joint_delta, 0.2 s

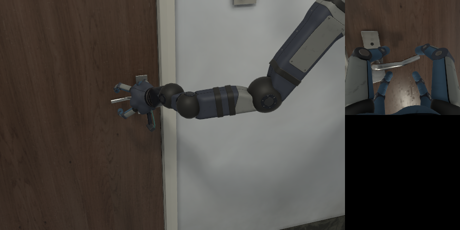R joints -15 25 67 50 -22 -39, 608 -81 1025, 77 -53 -36, 58 34 74, 80, tips 0 -48 147, 48 0 147, 0 48 147, -48 0 147. Torso joints 507. Base. Camera 176 860 1489, 25 -85 -46, -96 -28 -2

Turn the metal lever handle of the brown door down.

R530533424456527535479t500511500i488500500m500488500r512500500 B500500500
